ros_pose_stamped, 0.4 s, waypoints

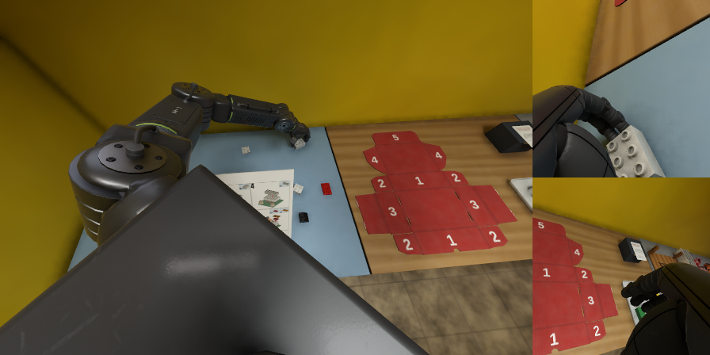R 462 -332 1262, 0 0 -100, 100 0 0, 81, tips 13 -10 103, 18 89 104, 3 90 105, -11 90 102, -24 88 86. L 587 269 858, 0 0 -100, -93 36 0, 45, tips 13 -8 105, 20 -66 105, 5 -67 105, -8 -34 55, -18 -33 50. Base. Head 40 61. Camera 103 42 1487, 36 31 -88, 65 -76 0
right_pose: {position: {x: 0.4615, y: -0.3325, z: 1.2620}, orientation: {x: -0.707, y: -0.707, z: 0.000, w: 0.001}}
right_gripper: {position: 0.0806}
right_thumb: {thumb_x: 0.0125, thumb_y: -0.0104, thumb_z: 0.1033}
right_index: {index_x: 0.0177, index_y: 0.0890, index_z: 0.1043}
right_middle: {middle_x: 0.0033, middle_y: 0.0896, middle_z: 0.1053}
right_ring: {ring_x: -0.0105, ring_y: 0.0899, ring_z: 0.1022}
right_little: {little_x: -0.0237, little_y: 0.0878, little_z: 0.0858}
left_pose: {position: {x: 0.5873, y: 0.2686, z: 0.8583}, orientation: {x: -0.567, y: 0.824, z: -0.001, w: 0.000}}
left_gripper: {position: 0.0454}
left_thumb: {thumb_x: 0.0128, thumb_y: -0.0084, thumb_z: 0.1046}
left_index: {index_x: 0.0202, index_y: -0.0661, index_z: 0.1052}
left_middle: {middle_x: 0.0053, middle_y: -0.0668, middle_z: 0.1050}
left_ring: {ring_x: -0.0081, ring_y: -0.0339, ring_z: 0.0554}
left_little: {little_x: -0.0177, little_y: -0.0326, little_z: 0.0500}
base: {forward: 0.0000, left: 0.0000, turn_left: 0.000}
head: {pan: 0.705, tilt: 1.070}

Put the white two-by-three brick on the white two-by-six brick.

right_pose: {position: {x: 0.4614, y: -0.3325, z: 1.2621}, orientation: {x: -0.707, y: -0.707, z: 0.000, w: 0.001}}
left_pose: {position: {x: 0.5871, y: 0.2685, z: 0.8565}, orientation: {x: -0.567, y: 0.824, z: 0.000, w: 0.001}}
left_gripper: {position: 0.0284}
left_thumb: {thumb_x: 0.0136, thumb_y: -0.0221, thumb_z: 0.1035}
left_index: {index_x: 0.0195, index_y: -0.0595, index_z: 0.1051}
left_middle: {middle_x: 0.0054, middle_y: -0.0607, middle_z: 0.1041}
left_ring: {ring_x: -0.0081, ring_y: -0.0339, ring_z: 0.0521}
left_little: {little_x: -0.0168, little_y: -0.0329, little_z: 0.0471}
base: {forward: 0.0000, left: -0.0001, turn_left: 0.000}
head: {pan: 0.704, tilt: 1.069}
